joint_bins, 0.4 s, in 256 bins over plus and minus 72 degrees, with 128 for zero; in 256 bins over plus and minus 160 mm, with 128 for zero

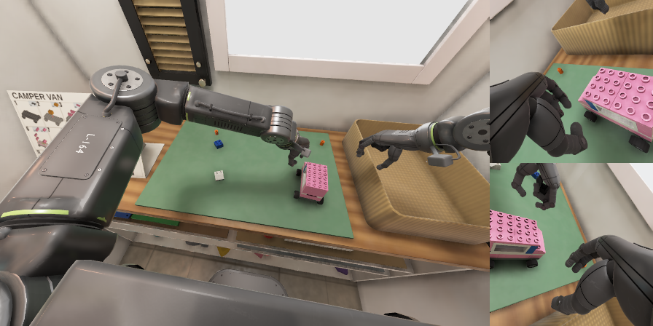R joints 123 80 -121 115 100 -52 -8, 473 -298 183, 1 0 -100, 76 65 0, 44, tips 12 11 105, 20 67 106, 6 67 105, -9 34 55, -18 33 50. L joints 99 15 -106 101 68 -46 65, 484 -110 129, -11 -14 -98, -80 60 1, 13, tips 14 -21 91, 14 -58 92, 6 -36 63, -8 -34 55, -18 -33 50. Torso joints 673. Base. Head 8 51. Camera 129 9 537, 62 9 -78, 15 -99 0

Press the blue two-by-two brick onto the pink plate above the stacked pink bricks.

128 128 128 128 128 128 128 138 128 128 128 128 128 128 128 128 128 128 128 128 128 128 128 128 149 123 125 146 137 87 43 128 128 128 128 128 128 128 128 128 128 128 128 128 128 128 129 128 128 128 128 128
